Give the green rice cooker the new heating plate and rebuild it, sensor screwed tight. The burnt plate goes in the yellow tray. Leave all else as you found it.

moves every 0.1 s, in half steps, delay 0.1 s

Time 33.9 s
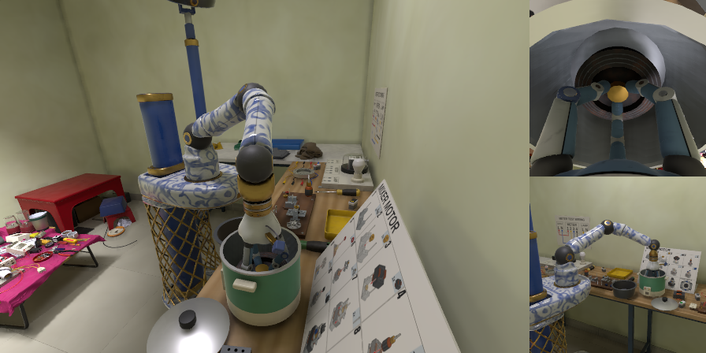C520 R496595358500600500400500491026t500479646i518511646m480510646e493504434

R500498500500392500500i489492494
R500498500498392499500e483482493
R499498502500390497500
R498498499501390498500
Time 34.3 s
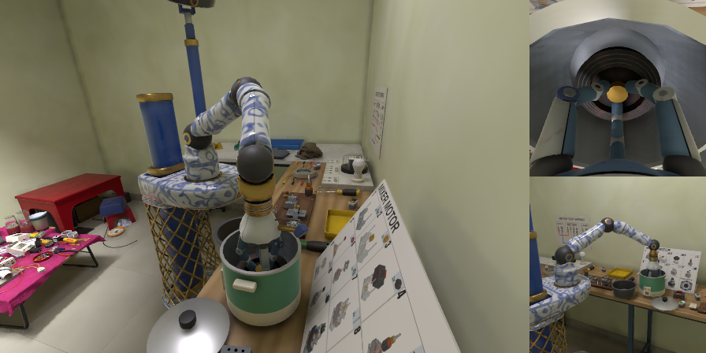C520 R496595358500600500438500421026t500479646i518511646m481510646e489499433

R498498499500392500500
R500496500500392500500
R500498500500390500500e481488492
R500498500500392500500
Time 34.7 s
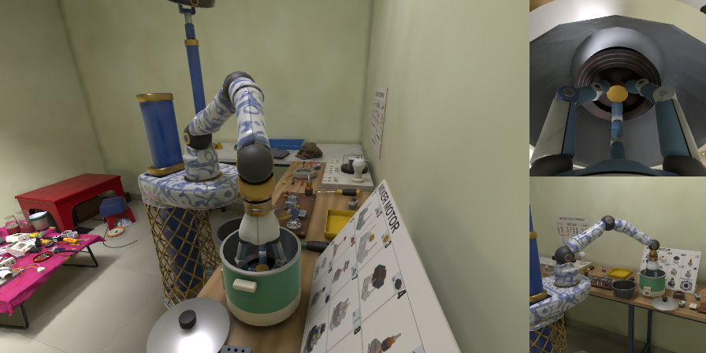C520 R496595358500600500515500401026t500478646i518510646m481510646e484496430

R498498499500392500500
R498498499501392498500
R498498499501392498500
R500498500500392500500
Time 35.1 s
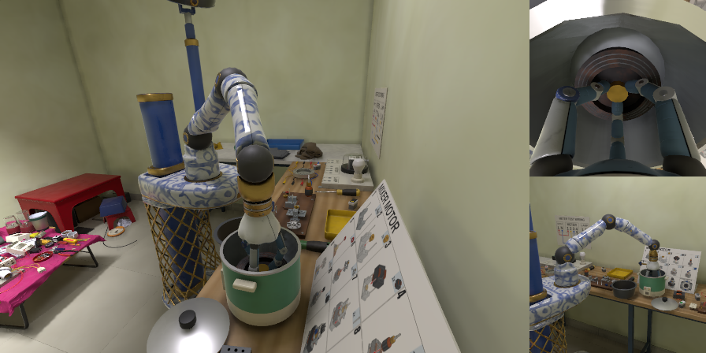C520 R496595358500600500582500443026t500478646i518510646m481510645e478494428

R500498500500392500500
R500498500500392500500e480494491
R498498499500392500500
R500498500500392500500m510494495
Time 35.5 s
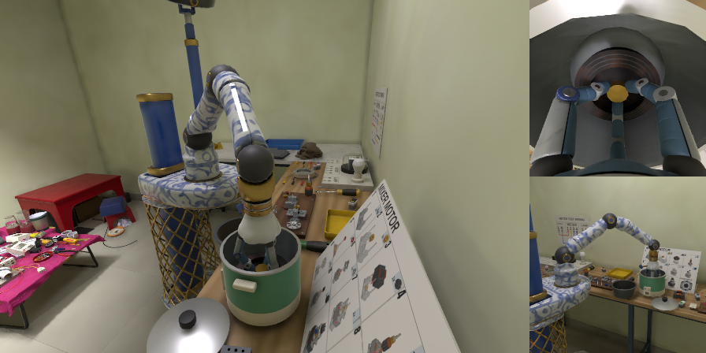C520 R496595358500600500598500520026t500479646i518510646m482510645e474492425

R500498500501392498500
R500498500501392498500
R500498500500392500500
R500498500498392499500e480496491
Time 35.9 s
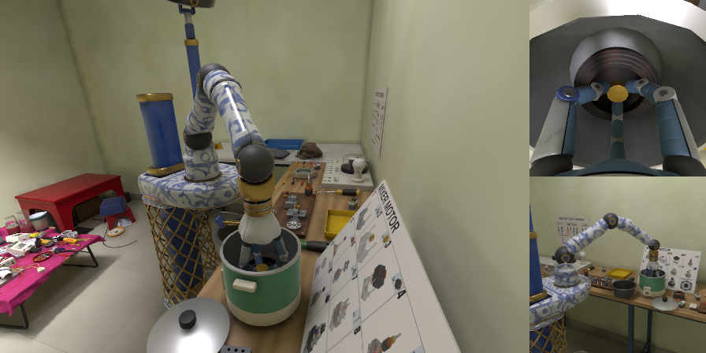C520 R496595358499600500553500585026t500479646i518510646m481510645e467491422

R500498500501400498500
R500498500501436498500
hold
hold
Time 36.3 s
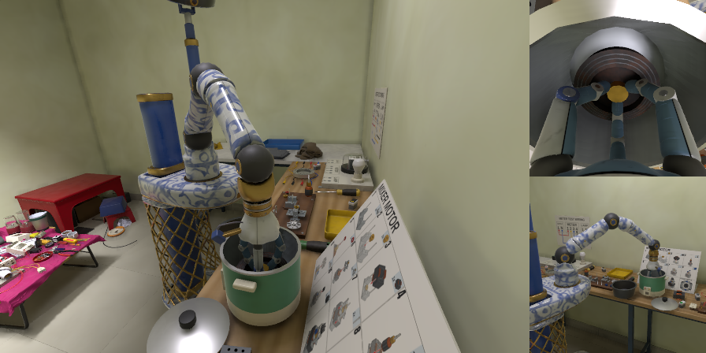C520 R496595358500600500507500600026t500479646i518510646m481510646e464491421

Rt500510496i489491494m511493495
Rt500508497i492493496m508495497
R500498500500504500500t500503499i497498499m503498499
R500496500500510500500t500499500i500501500m499500500
R500496500500524500500t500499500i501501500m499500500
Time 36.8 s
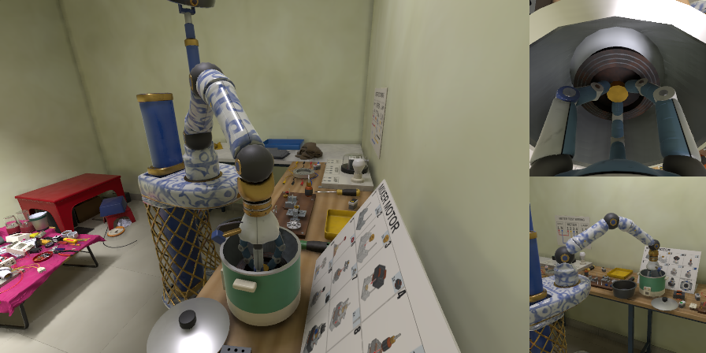C520 R496595358500600500509500600028t500478646i519510646m481511646e465491421

R500498500499542502500t500498500i501501500m498500500
R502498501499572502500t500498500i501501500m498501500
R500498500500596500500t500494500i505504500m495503500
R500498500500606500500t500494500i505504500
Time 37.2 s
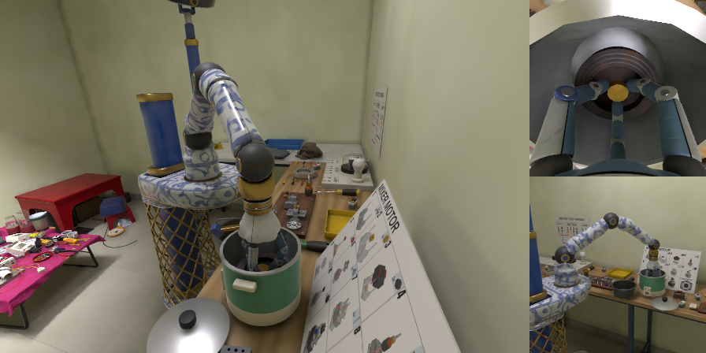C520 R496595358500600500549500587033t500476646i521512647m478512646e468491423

R500498500500608500500
R500498500500610500500e531506515
R500500500502610501500t500499500m499501500
R500500500502608501500i501500500
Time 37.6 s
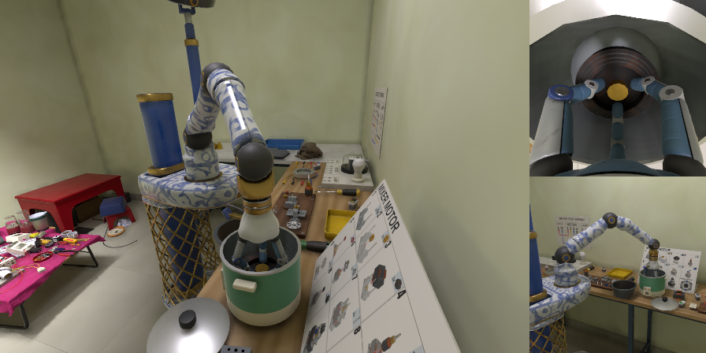C520 R496594358500600500597500524043t500470646i526515647m474514646e474492426

R500500500499608502500
R500500500499608502500
R500500500500610500500
R500500500500610500500
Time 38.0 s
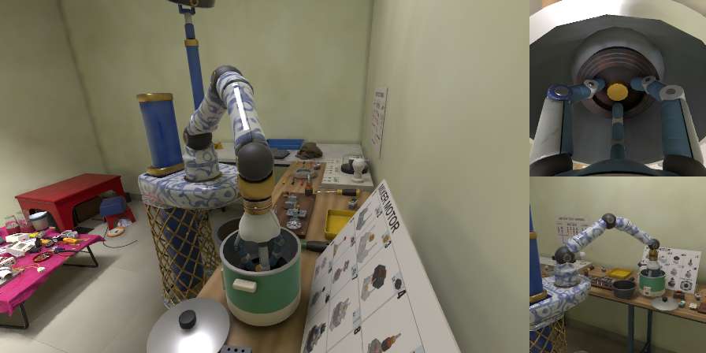C520 R496594358500600500584500446044t500470646i526515647m474515646e479493428

R500500500500610500500
R500500500500608500500e528514512
R500498500500608500500
R500500500500608500500
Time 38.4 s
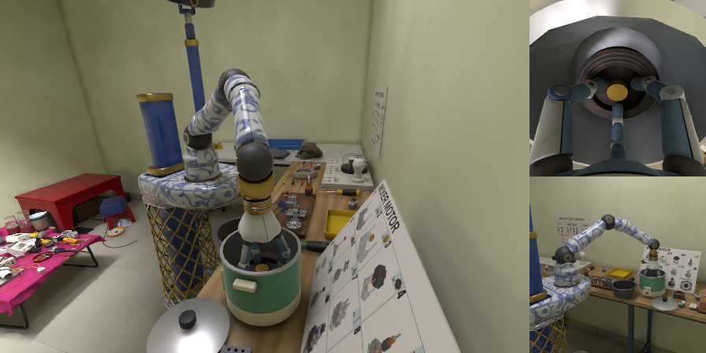C520 R496594358500600500518500402044t500470646i526515647m474515646e485496431

R500500500502610501500
R498500499502610501500
R500500500499608502500
R500500500499610502500e525518513
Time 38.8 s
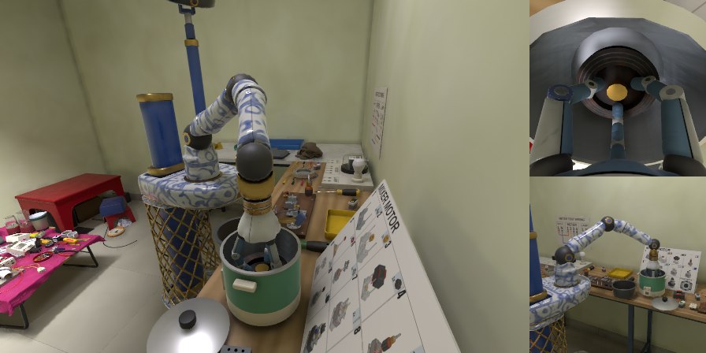C520 R496594358500600500440500420044t500470646i526515647m474515646e489499433

R499500502500610500500
R500500500500610500500
R500500500500608500500
R500498500500608500500e520522509
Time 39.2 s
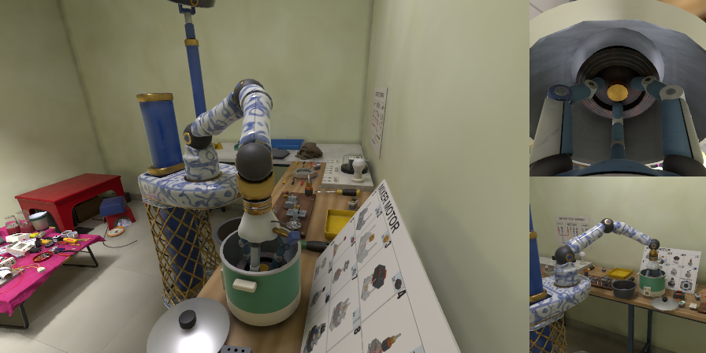C520 R496594358500600500401500490044t500470646i526515647m474515646e493503434

R500500500500600500500
R500500500500564500500
R500500500502522501500
hold
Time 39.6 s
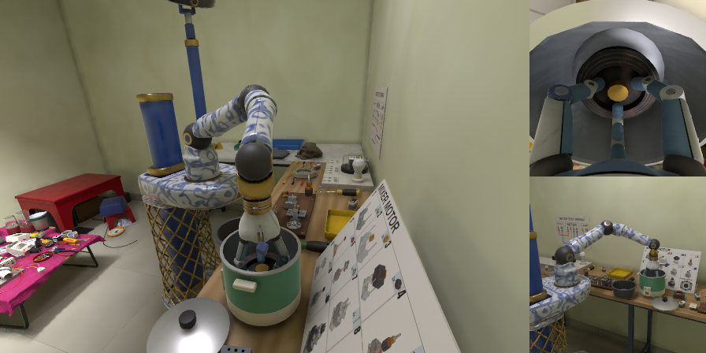C520 R496594358500600500411500546044t500470646i526515647m474515646e495506435

R500500500500500500500
hold
Rt500502500i497499500m502499500
R500500500500496500500t500508500i492496500m507496500
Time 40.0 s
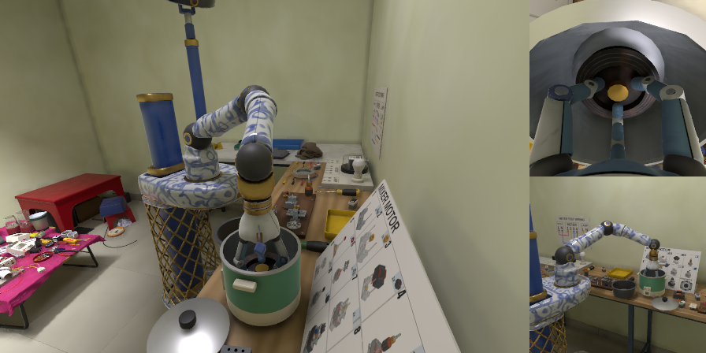C520 R496594358500600500412500547044t500470646i526515647m474515646e495506435

R500502500500492500500t500511500i489494500m510494500
R500502500500490500500t500511500i489494500m510494500
R500502500500488500500t500501500i498498499m502499500
R500502500500476500500t500503497i493496495m506497496
